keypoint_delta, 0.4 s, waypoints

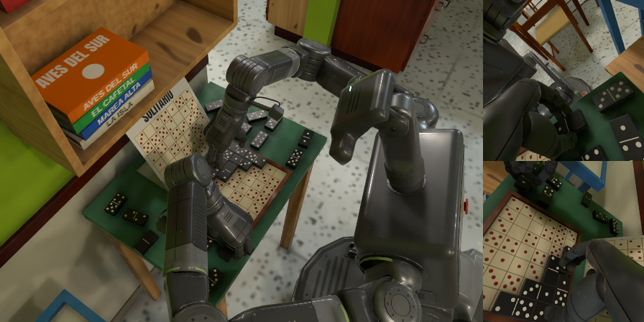R -26 821 576, 11 99 11, -69 16 -71, 64, tips 16 7 124, 23 86 125, 6 87 125, -10 40 66, -22 39 59. L -23 851 342, 0 100 0, -83 0 55, 23, tips 15 -27 125, 24 -64 126, 6 -65 125, -10 -41 57, -22 -41 52. Base. Camera 877, 0 83 56, 100 0 0

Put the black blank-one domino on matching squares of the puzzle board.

R527498611523508426464496521t500500500i500500500m500500500r500500500l500500499 L518471536509499484491499514t502484496i499509498m499506498r500498498l500499499 B500500500
